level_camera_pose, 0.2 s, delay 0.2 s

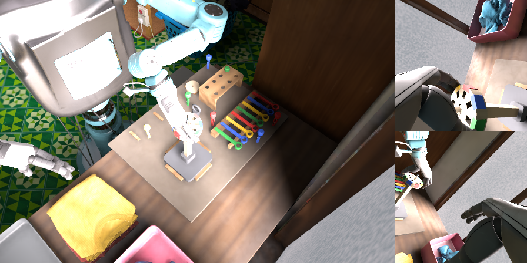R -327 638 285, 34 94 -4, 93 -34 -11, 96, tips 15 -12 123, 21 106 124, 4 106 125. L -24 754 483, 33 93 17, -45 -1 89, 88, tips 14 4 124, 21 -98 125, 4 -99 125. Base. Camera 991, 1 85 53, 100 -2 0
R418660321534594496593466489096t500500500i500500500m500500500 L494689371533593517455499589088t500500500i500500500m500500500 B500500500

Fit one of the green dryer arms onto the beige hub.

L494688371533593517455500589096t501507500i500494500m500495500
